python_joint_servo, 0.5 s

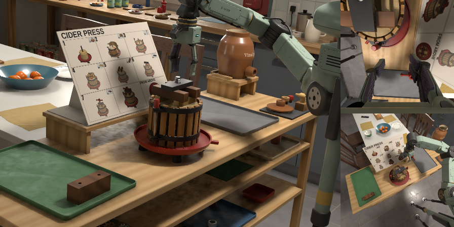R joints 24 109 -70 93 -68 108 -28, 659 216 235, -1 1 -100, 97 25 0, 61. Torso joints 586. Base. Camera -631 1433 657, 70 -64 -31, -65 -75 8
arm.servo_j([0.417, 1.911, -1.217, 1.617, -1.187, 1.881, -0.494])
arm.gripper.move(0.061)
torso.move(0.586)
base.move(0.000, 0.000, 0.000)

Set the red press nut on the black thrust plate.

arm.servo_j([0.588, 1.842, -1.338, 1.521, -1.302, 1.805, -0.831])
